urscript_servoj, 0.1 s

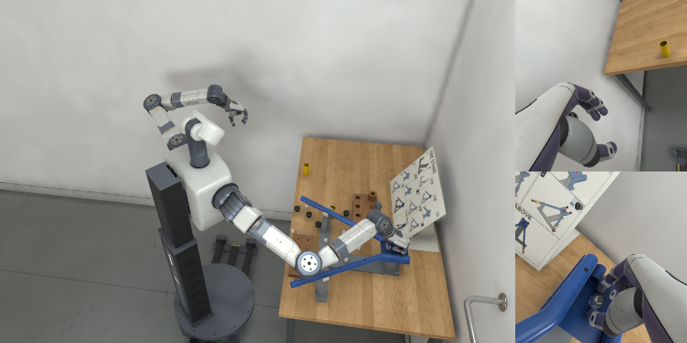R joints 37 65 -19 76 45 -73 34, 577 -625 941, 0 0 -100, 79 -62 0, 16, tips 14 25 124, 15 68 126, 6 43 74, -10 40 66, -21 39 60. L joints 104 86 -82 130 83 -76 38, 438 321 1085, 0 -1 -100, -99 15 0, 41, tips 15 -19 125, 23 -74 125, 7 -74 125, -10 -40 66, -21 -39 59. Torso joints 675. Base. Camera -468 -1176 2425, 40 59 -70, 81 -58 -3
servoj([0.6490, 1.1328, -0.3402, 1.3327, 0.7833, -1.2742, 0.5973]) # right
rq_move(213) # right
set_thumb([0.014, 0.025, 0.124]) # right
set_index([0.015, 0.068, 0.126]) # right
set_middle([0.006, 0.043, 0.074]) # right
set_ring([-0.010, 0.040, 0.066]) # right
set_little([-0.021, 0.039, 0.060]) # right
servoj([1.8079, 1.4970, -1.4300, 2.2753, 1.4443, -1.3241, 0.6624]) # left
rq_move(147) # left
set_thumb([0.015, -0.019, 0.125]) # left
set_index([0.023, -0.074, 0.125]) # left
set_middle([0.007, -0.074, 0.125]) # left
set_ring([-0.010, -0.040, 0.066]) # left
set_little([-0.021, -0.039, 0.059]) # left
set_torso([0.675])
set_base([0.000, 0.000, 0.0000])

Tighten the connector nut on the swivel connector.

servoj([0.6412, 1.1368, -0.3351, 1.3312, 0.8011, -1.2583, 0.5727]) # right
rq_move(212) # right
set_thumb([0.014, 0.025, 0.125]) # right
set_index([0.015, 0.069, 0.125]) # right
set_ring([-0.011, 0.040, 0.065]) # right
set_little([-0.021, 0.039, 0.059]) # right
rq_move(148) # left
set_base([0.000, 0.000, -0.0005])
